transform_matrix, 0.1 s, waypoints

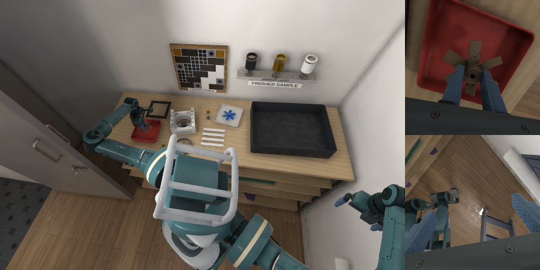R 362 -441 283, 0 0 -100, 0 -100 0, 110. L 181 633 77, 0 0 -100, -78 -63 0, 25. Base. Camera -67 -175 1055, 37 41 -84, 66 -75 -7
right matrix: 1.000 -0.001 0.000 0.362 -0.001 -1.000 0.000 -0.441 0.000 0.000 -1.000 0.283; gripper: 0.110
left matrix: 0.631 -0.775 -0.001 0.181 -0.775 -0.631 0.002 0.633 -0.002 -0.001 -1.000 0.077; gripper: 0.025
base: 0.000 0.000 0.000

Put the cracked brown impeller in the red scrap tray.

right matrix: 1.000 -0.001 0.000 0.361 -0.001 -1.000 0.000 -0.441 0.000 0.000 -1.000 0.283
left matrix: 0.636 -0.772 0.002 0.181 -0.772 -0.636 0.003 0.633 -0.001 -0.004 -1.000 0.047; gripper: 0.000
